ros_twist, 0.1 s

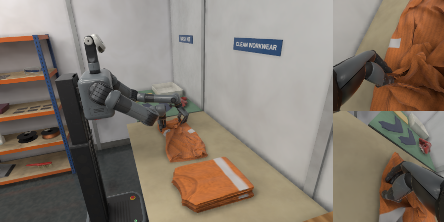R 456 196 22, -2 -14 -99, 23 96 -14, 30, tips 17 24 123, 26 70 125, 6 70 125, -15 70 121. L 639 218 40, -19 14 -97, -77 59 24, 1, tips 16 -32 125, 24 -49 125, 6 -49 125, -13 -48 121. Base. Camera 181 -1274 791, 20 90 -38, 97 -24 -6

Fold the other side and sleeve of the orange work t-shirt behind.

right_twist: {linear: {x: 0.000, y: 0.000, z: 0.000}, angular: {x: 0.00, y: 0.00, z: 0.00}}
right_gripper: {position: 0.030}
right_thumb: {thumb_x: 0.000, thumb_y: 0.000, thumb_z: 0.000}
right_index: {index_x: 0.000, index_y: 0.000, index_z: 0.000}
right_middle: {middle_x: 0.000, middle_y: 0.000, middle_z: 0.000}
right_ring: {ring_x: 0.000, ring_y: 0.000, ring_z: 0.000}
left_twist: {linear: {x: 0.005, y: 0.001, z: -0.009}, angular: {x: -0.07, y: -0.09, z: 0.17}}
left_gripper: {position: 0.022}
left_thumb: {thumb_x: -0.001, thumb_y: 0.063, thumb_z: 0.000}
left_index: {index_x: 0.010, index_y: -0.079, index_z: -0.001}
left_middle: {middle_x: 0.000, middle_y: -0.073, middle_z: 0.003}
left_ring: {ring_x: -0.006, ring_y: -0.066, ring_z: -0.004}
cmd_vel: {linear: {x: 0.000, y: 0.000}, angular: {z: 0.00}}
